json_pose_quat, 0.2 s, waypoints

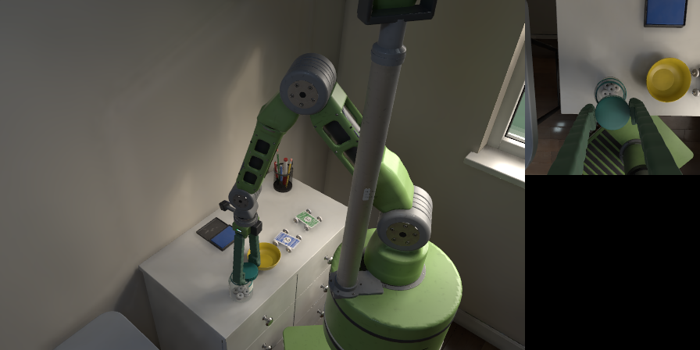R 225 392 140, 0 0 -100, 81 -59 0, 65. Camera -746 409 1299, 78 -5 -63, -6 -100 1
{"arm": {"position": [0.225, 0.392, 0.140], "rotation": [0.001, -0.892, -0.453, -0.001], "gripper": 0.065}}

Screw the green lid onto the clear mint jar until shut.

{"arm": {"position": [0.227, 0.397, 0.137], "gripper": 0.057}}
